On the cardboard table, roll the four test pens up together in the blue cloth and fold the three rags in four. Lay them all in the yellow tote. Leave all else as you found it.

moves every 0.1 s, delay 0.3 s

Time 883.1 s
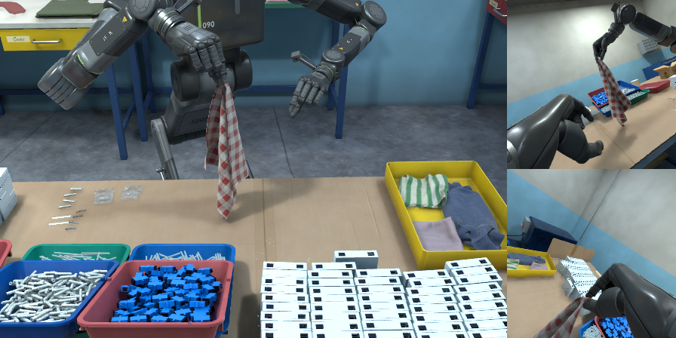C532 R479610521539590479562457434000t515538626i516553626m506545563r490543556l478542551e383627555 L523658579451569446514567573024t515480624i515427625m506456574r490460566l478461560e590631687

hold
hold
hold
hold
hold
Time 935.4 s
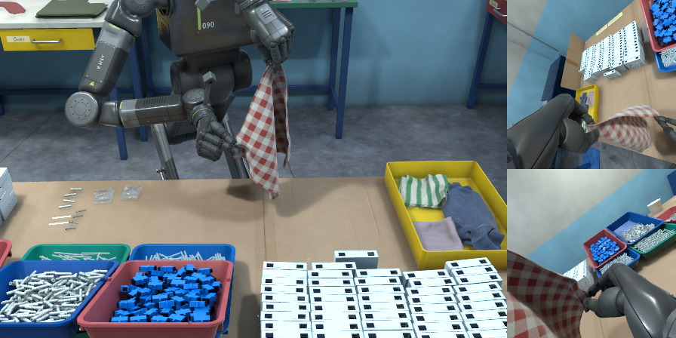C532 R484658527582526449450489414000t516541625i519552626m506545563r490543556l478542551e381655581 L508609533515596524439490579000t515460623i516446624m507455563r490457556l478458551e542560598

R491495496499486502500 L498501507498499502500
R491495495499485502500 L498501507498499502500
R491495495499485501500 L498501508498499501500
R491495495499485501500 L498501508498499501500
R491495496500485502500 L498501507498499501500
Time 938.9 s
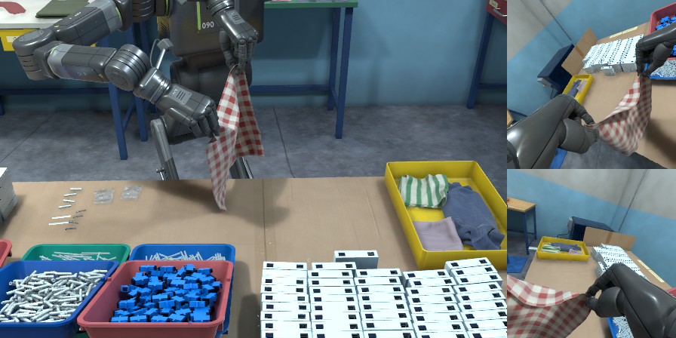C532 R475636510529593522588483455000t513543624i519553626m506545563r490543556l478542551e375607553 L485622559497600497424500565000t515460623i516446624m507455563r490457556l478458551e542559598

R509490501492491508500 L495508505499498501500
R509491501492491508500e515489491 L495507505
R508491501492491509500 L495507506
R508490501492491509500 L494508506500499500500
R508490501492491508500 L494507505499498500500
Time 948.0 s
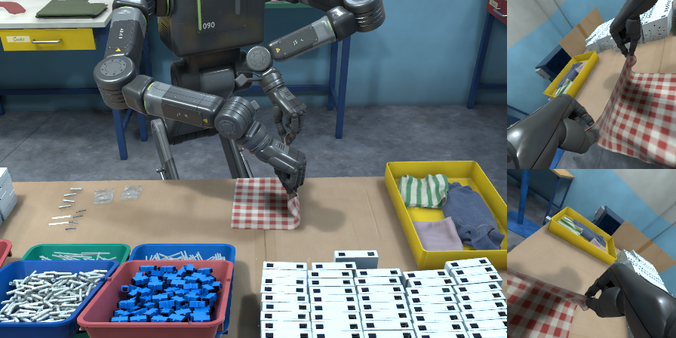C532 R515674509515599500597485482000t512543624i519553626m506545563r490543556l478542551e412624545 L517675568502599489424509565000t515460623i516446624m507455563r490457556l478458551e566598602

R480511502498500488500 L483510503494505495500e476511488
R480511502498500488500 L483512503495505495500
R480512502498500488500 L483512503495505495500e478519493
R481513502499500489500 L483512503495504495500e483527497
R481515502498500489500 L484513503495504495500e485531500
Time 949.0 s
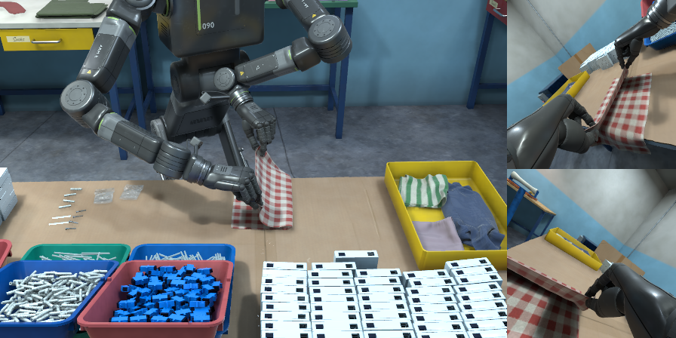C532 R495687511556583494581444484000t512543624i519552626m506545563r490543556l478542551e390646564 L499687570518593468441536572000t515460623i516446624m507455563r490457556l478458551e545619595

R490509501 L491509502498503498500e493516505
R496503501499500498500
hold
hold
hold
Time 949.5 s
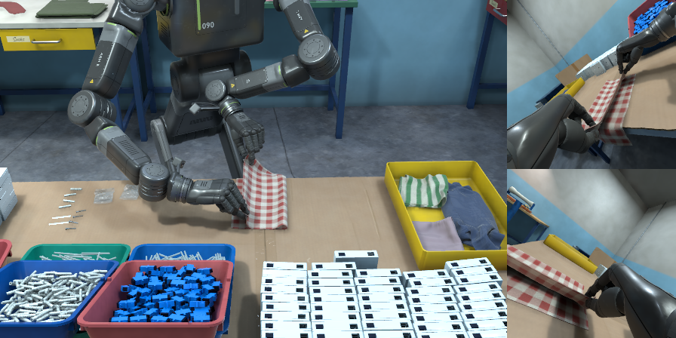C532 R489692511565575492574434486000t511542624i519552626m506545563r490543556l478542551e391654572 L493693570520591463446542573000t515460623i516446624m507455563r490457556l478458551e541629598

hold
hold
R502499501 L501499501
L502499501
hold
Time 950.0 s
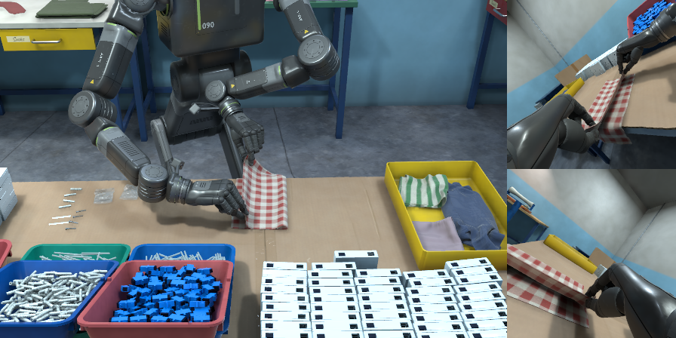C532 R489692511565575492574434486000t511542624i519552626m506545563r490543556l478542551e391654572 L493693570520591463446542573000t515460623i516446624m507455563r490457556l478458551e541628598

hold
hold
R498500500500500499500 L498501501499501500500
R496502500 L496503502499503500500e499508504
R495504501500501498500 L495504502499503500500e500511505
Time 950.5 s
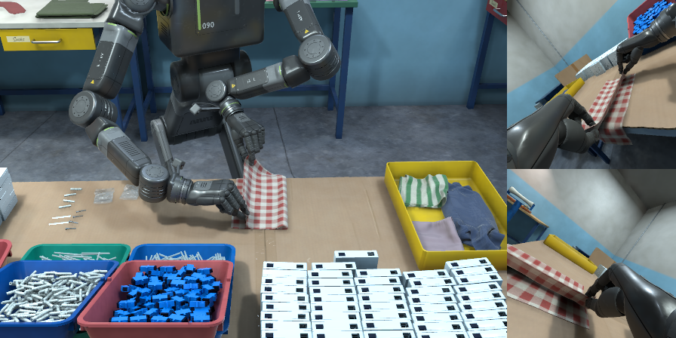C532 R489692511565575492574434486000t511542624i519552626m506545563r490543556l478542551e391654572 L494693570520591463446542573000t515460623i516446624m507455563r490457556l478458551e541628598

R494503501499501498500 L496504502499503499500e500510505
R494503501499500497500 L496504501498503499500e499508504
R494503500 L496504501499503500500e500508505
R495504501500500498500 L496504501500503500500e501508505
R495502500500500497500 L496502501500503500500e501507505
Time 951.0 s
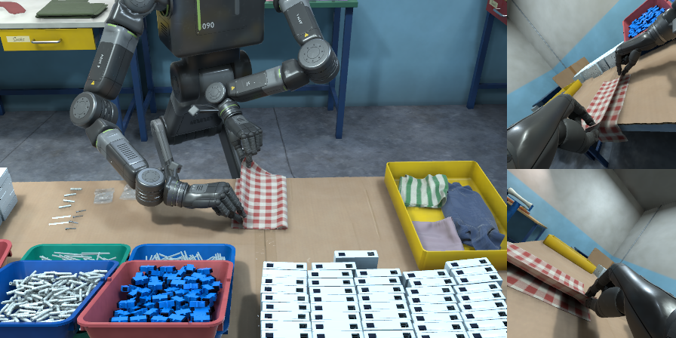C532 R486694511568573491571431486000t511542624i519552626m506545563r490543556l478542551e391656575 L491695570518590459451544575000t515460623i516446624m507455563r490457556l478458551e541632600

R497501501
L500500501
hold
hold
L500499501
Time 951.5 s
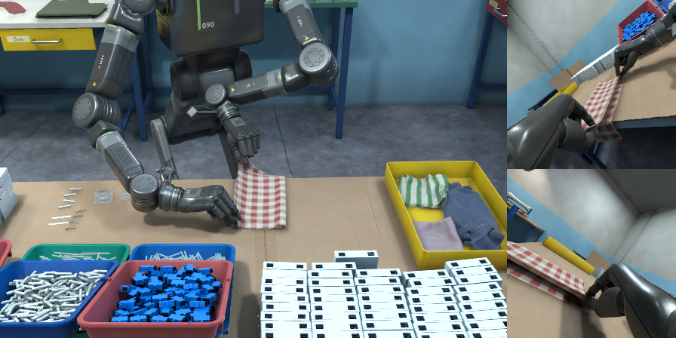C532 R484696511570571491569429486000t511542624i519552626m506545563r490543556l478542551e392657576 L490697570517590459453544577000t515460623i516446624m507455563r490457556l478458551e542635601

R500498500499500500500t505513495 Lt501492497
R501497500t504508497i499491496m500500503r500499502l500499501 L501498500t501496499i501504499m500501503r500501502l500501501e503502502
R503497500499500501500t504501499i498499499m500498507r500499504l501498506 L502497499500500501500t500504501i499496501m500501504r500501504l501502505e505504504
R504497500t504492500i497508500m500499507r500498509l501498507 L503498498t500508501i499493501m500501509r500501506l501503507e506505505
R503496501t506496501i499504500m500500506 L502498498t500509501i499493501r500501504l501502507e505505505
R501497501t505492500i499508499m500500503l500499504 L501498499t500508501i499493501r500500502e504505505
R500497501t501497500i500504500m500500502r500500502l500500502 L500497500t500504500i500497500m499500502r500500502e503506505
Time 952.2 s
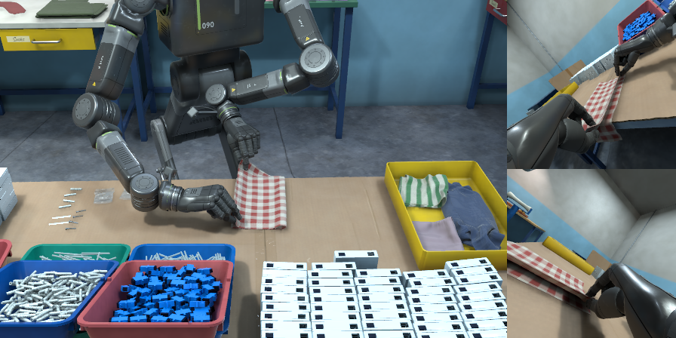C532 R485695510570571490570430487000t510541624i517553626m506543568r490542559l479540555e392657576 L490696570517590459453543577000t515461623i516444625m507456566r490459559l478460554e543636603

R498497501t499492500i499508500m500500502l500500501 L499498502t500504500i500496500m499500502e502507505
R495497501t499495500m500500502 L498498504499501500500r500500502e500508506
R492497501500501500500i499504500 L495498507498502500500m500500501r500500502e500508506
R491497502 L494497509498504500500i499499500e501508506
R489495502500502501500 L493496510497507501500r500501501e504508508
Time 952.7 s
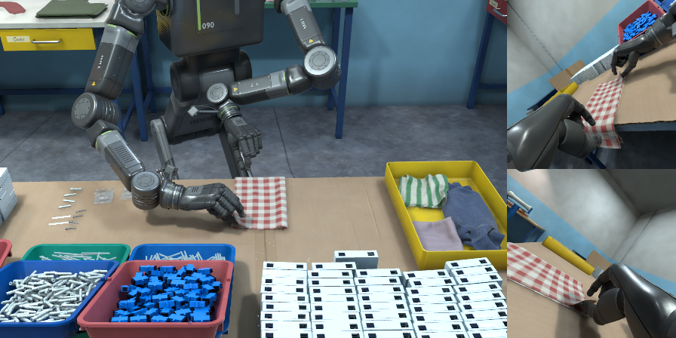C532 R485694510570571490570430487007t515531624i516562625m506544573r490541566l479539560e391657576 L490696569516590459453543577011t515471624i516435625m506456574r490459564l479461559e545640606

R489491501500504502500 L494492510496509501500r500501501e509507510
R490486501500504502500 L494487510495510502500e512505510
R491481502500504502500 L494481510495511502500e515503510
R492473501501505502500 L495473508495513502500e519500511
R494471501501505502500 L496471506495512502500e520499512
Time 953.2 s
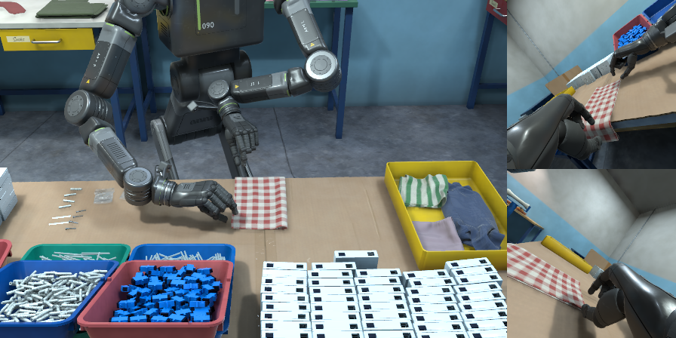C532 R479692511568572487571431484010t515529624i515565625m506543574r490541566l479539560e384655578 L487693573511588453461547579013t515473624i515434625m506456574r490460566l479461559e548643610

R497481501 L499481503496507502500e512500508
hold
hold
hold
hold
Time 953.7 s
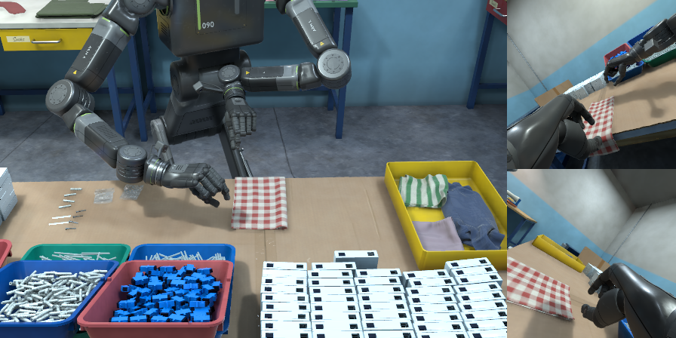C532 R476681511565574484571433479010t515529624i515565625m506543574r490541566l479539560e376649577 L484682576499584446473552581013t515473624i515434625m506456574r490460566l479461559e555643614

hold
hold
B498502496
B493510485
B486521468
B480532452
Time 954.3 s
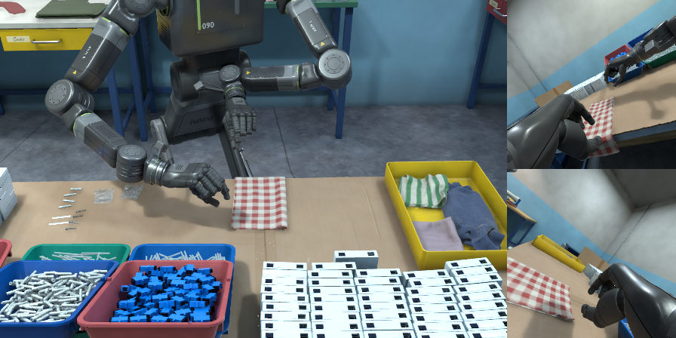C532 R476681511565574484571433479010t515529624i515565625m506543574r490541566l479539560e376649577 L484682576499584446473552581013t515473624i515434625m506456574r490460566l479461559e555643614

L502498505 B474540440
B471546432
B470548428
B470547429
B473543434
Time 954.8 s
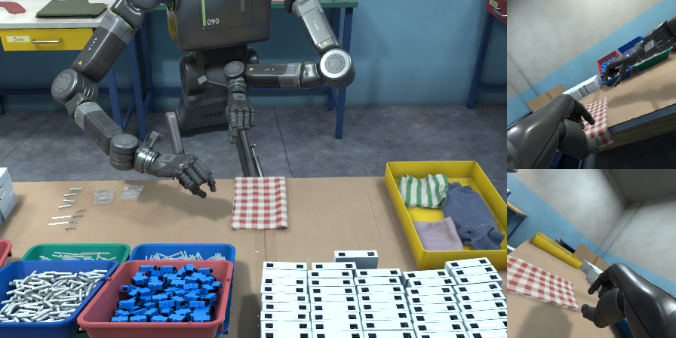C532 R464681526562574474567433469010t515529624i515565625m506543574r490541566l479539560e375649611 L482682589491584447485552584013t515473624i515434625m506456574r490460566l479461559e559643615

B477537444
B482529456
B488518472
hold
hold
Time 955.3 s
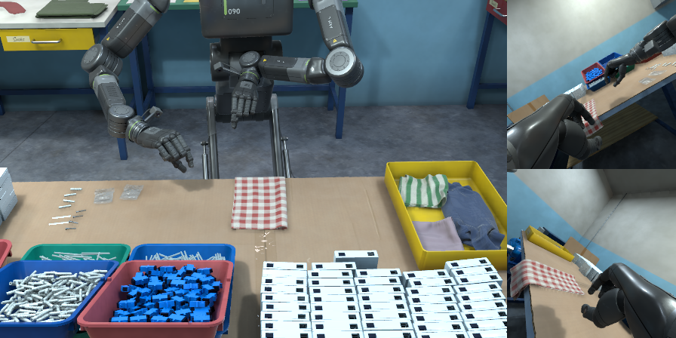C532 R451681551554574460558433454010t515529624i515565625m506543574r490541566l479539560e384649652 L483682609479584450505552585013t515473624i515434625m506456574r490460566l479461559e563643616

hold
hold
hold
R503497502
hold
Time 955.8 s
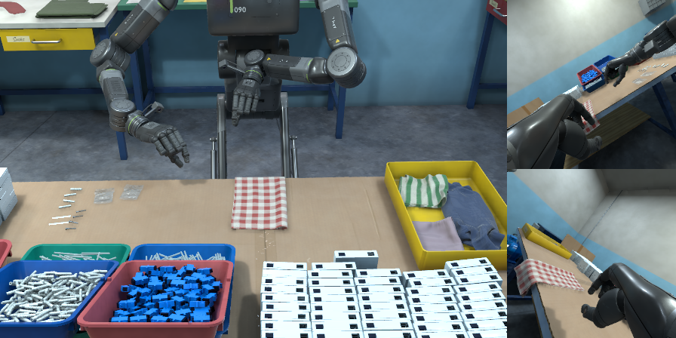C532 R449682554553574459556433452010t515529624i515565625m506543574r490541566l479539560e385649655 L482683610477584451508552585013t515473624i515434625m506456574r490460566l479461559e563643616

hold
hold
R507500509502505500500 L509503494501504502500e520498503
R513500519505509499500 L518506488501507503500e539494505
R517499524506511498500 L524507485501509504500e546487505
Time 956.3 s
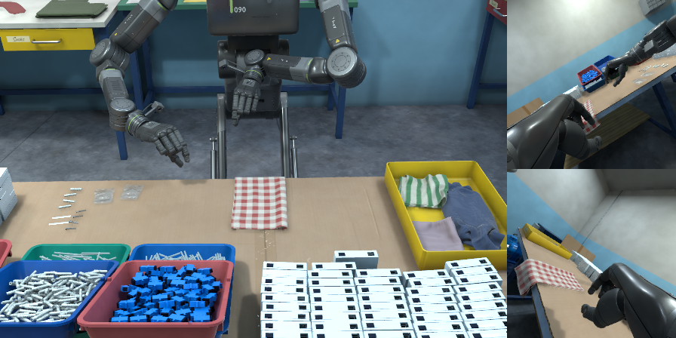C532 R449681554553574459556433452010t515529624i515565625m506543574r490541566l479539560e385649656 L483682611477584451508552585013t515473624i515434625m506456574r490460566l479461559e563643616

R517498524505512498500 L523507486501509504500e541481502
R517499523505512498500 L521508485501509504500e537478501
R516499523506511498500 L520508485501509504500e534478503
R515500522506511498500 L521508485501509504500
R514503521505512499500 L521508486501509504500e534483511
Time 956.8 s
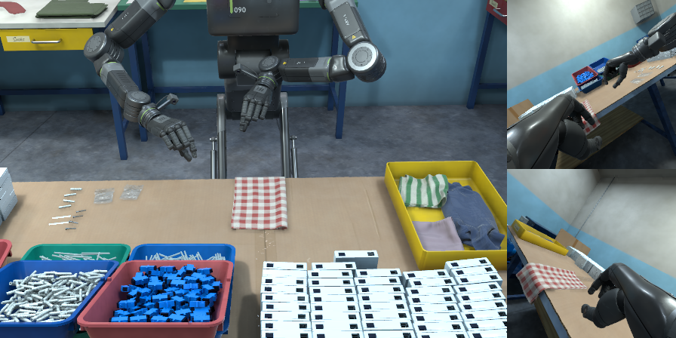C532 R456682564548576456546436438010t515529624i515565625m506543574r490541566l479539560e377641660 L491686605467584456516551585013t515473624i515434625m506456574r490460566l479461559e583637617

R516507521505511498500 L522508486500509504500e534489517
R517510519503510496500 L522509486499508505500e530492518
R519513518502509494500 L522510486498508505500e525493517
R519514516501509494500 L520510487498508505500e522496518
R519514515501510494500 L520510486498508505500e520501521
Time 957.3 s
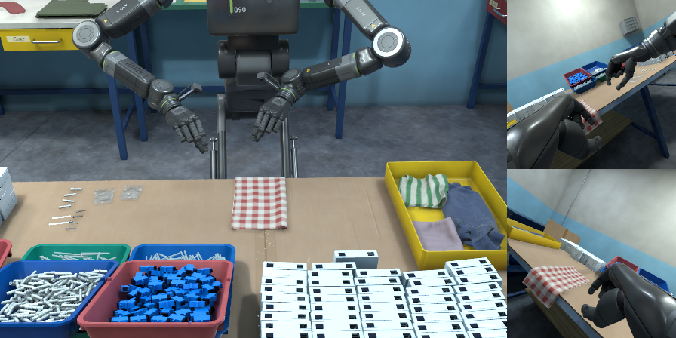C532 R463683575542579455529441425010t515529624i515565625m506543574r490541566l479539560e375636656 L501690597455581463526551582013t515473624i515434625m506456574r490460566l479461559e600629623

R518515515501510494500 L521511486498508506500e516501518
R518516516502509494500 L522511486498508506500
R517515514502508495500 L519510488498507505500
R511509509501506497500 L512506492499504503500
hold
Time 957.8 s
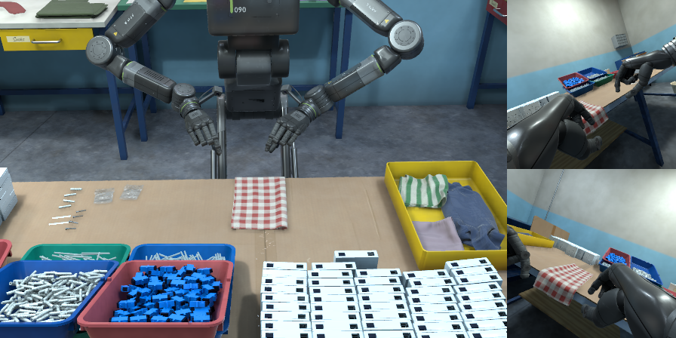C532 R473691582542575449509441420010t515529624i515565625m506543574r490541566l479539560e384650662 L511696590442575468532557576013t515473624i515434625m506456574r490460566l479461559e609628631

hold
hold
hold
R500500500 L499500500
R500501499 L498500500
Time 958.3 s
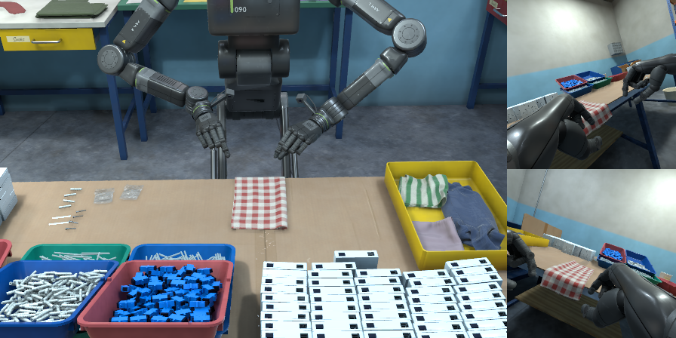C532 R477694585542574447502441419010t515529624i515565625m506543574r490541566l479539560e387654664 L515698587438573470533559574013t515473624i515434625m506456574r490460566l479461559e610628632

hold
hold
L500499500
hold
hold
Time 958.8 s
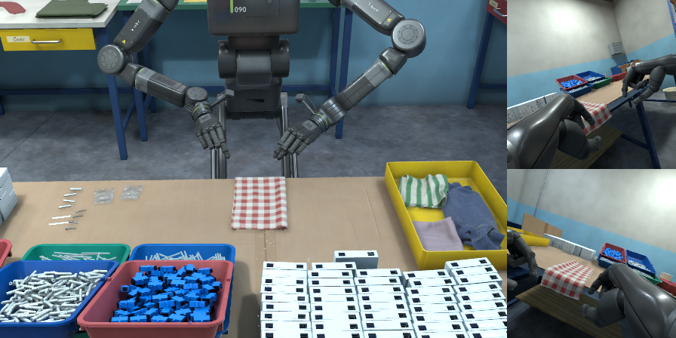C532 R477695585542574447502441419010t515529624i515565625m506543574r490541566l479539560e387654664 L515698587438573470533559574013t515473624i515434625m506456574r490460566l479461559e610628632

Le502504505
Le505510514
Le506516521
L500499500e506517524
Le505518524
Le503517524
Le501517523
Le500517523
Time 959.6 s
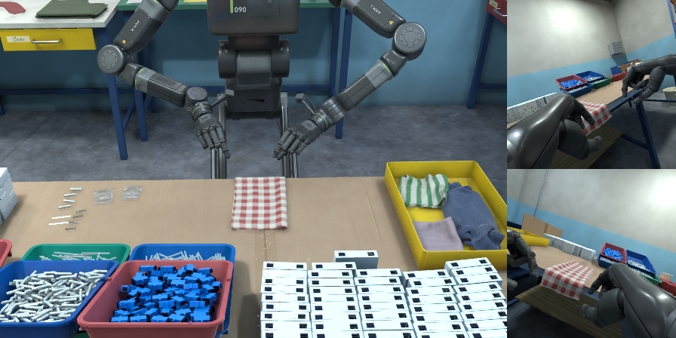C532 R477695585542574447502441419010t515529624i515565625m506543574r490541566l479539560e387654664 L515698587438573470534559574013t515473624i515434625m506456574r490460566l479461559e612635642

Le499517523
Le497517523
Le495517523
Le494517523
Le493517523
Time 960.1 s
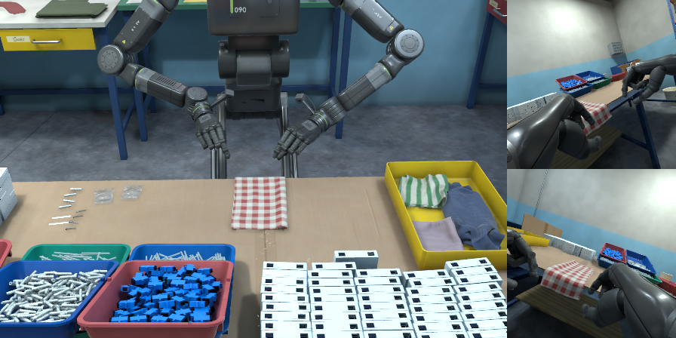C532 R477695585542574447502441419010t515529624i515565625m506543574r490541566l479539560e387654664 L515698587438573470534558574013t515473624i515434625m506456574r490460566l479461559e612644654

Le492517522
L501500499e492513518
Le495507510
hold
hold
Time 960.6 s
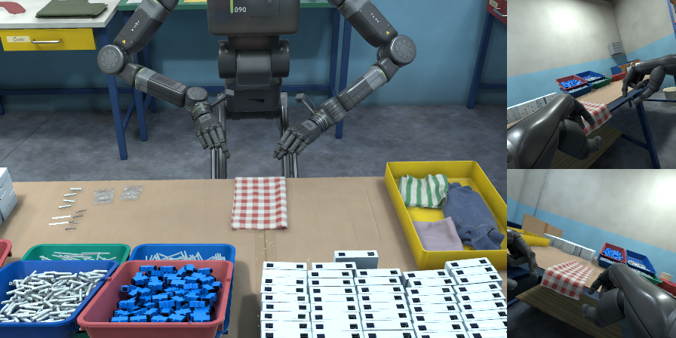C532 R477695585542574447502441419010t515529624i515565625m506543574r490541566l479539560e387654664 L514698588438573471534559574013t515473624i515434625m506456574r490460566l479461559e609652665

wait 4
L500500500e500500500
L501501499500499499500e500501501
L501502499501499499500e500501501
L501502499501499499500e500501501
L502502499501499499500e499500501
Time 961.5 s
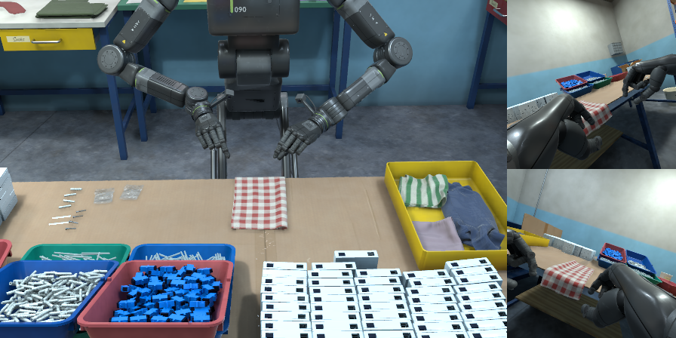C532 R477695585542574447502441419010t515529624i515565625m506543574r490541566l479539560e387654664 L515698587438573470534559574013t515473624i515434625m506456574r490460566l479461559e609653666

L502503500501499498500e499501502
L501503500502500498500e499501502
L500504501502500498500e499502501
L501503500e499501501
L501503501501500499500e499501502
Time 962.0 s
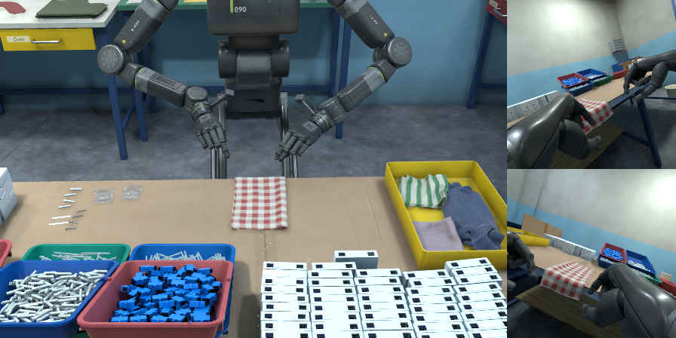C532 R477695585542574447502441419010t515529624i515565625m506543574r490541566l479539560e387654664 L516700587441575470534557575013t515473624i515434625m506456574r490460566l479461559e608653666

L501503501502501499500e499501502
L500502501502501499500e499502502
L499502502501501499500e499502501
L498501502e499501502
L498500502501502499500e499501502
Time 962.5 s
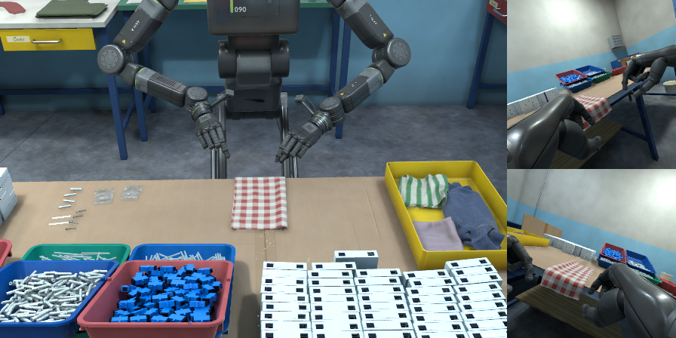C532 R477695585542574447502441419010t515529624i515565625m506543574r490541566l479539560e387654664 L516702588442577473536554577013t515473624i515434625m506456574r490460566l479461559e608654667

L499499502501502500500e499502502
L498498502500502501500e499502503
L498497501
L498497500499501501500
L499497499499501501500
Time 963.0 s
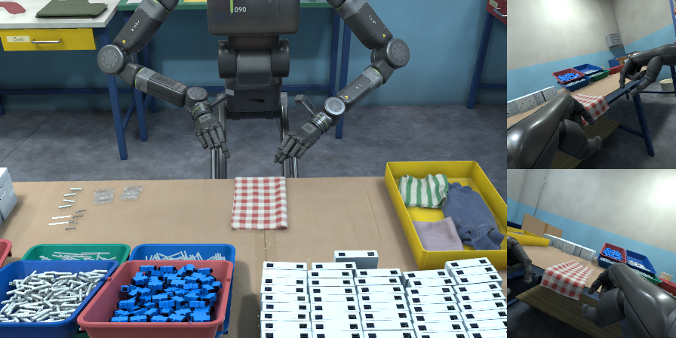C532 R477695585542574447502441419010t515529624i515565625m506543574r490541566l479539560e387654664 L515702589442577475538553576013t515473624i515434625m506456574r490460566l479461559e607655668

L499497499499500501500
L499497499499500501500
L499497499498500502500
L500496498
L500497498499499501500
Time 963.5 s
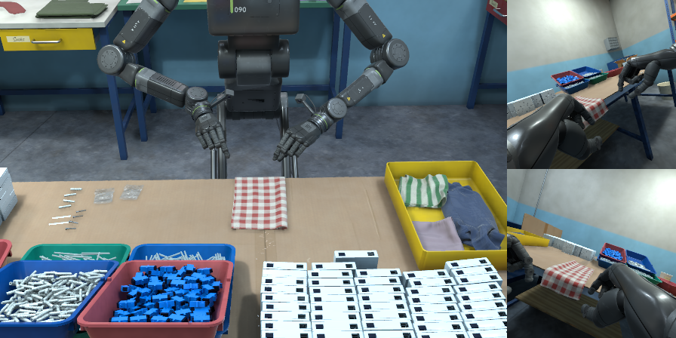C532 R477695585542574447502441419010t515529624i515565625m506543574r490541566l479539560e387654664 L514700589440576475537555575013t515473624i515434625m506456574r490460566l479461559e607655669

L501497497499499501500
L501498498499499501500
L501498498e501499500
L500498499e501499499
L500498499499499500500e501499499
